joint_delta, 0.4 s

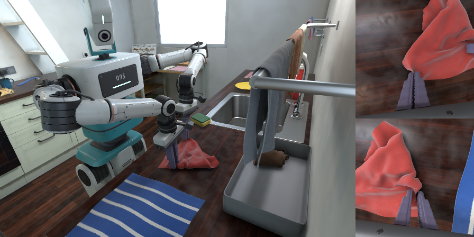R joints 98 24 -106 103 -84 70 -106, 423 -45 928, -1 11 -99, 3 -99 -11, 13. L joints 105 43 -111 122 -85 68 -101, 372 124 945, 1 -14 -99, 4 -99 14, 2. Torso joints 396. Base. Camera 823 -566 1444, -52 73 -44, 83 55 -6

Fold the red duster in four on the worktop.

R501502499501499502499514 L500500500500500500499498 B500500500
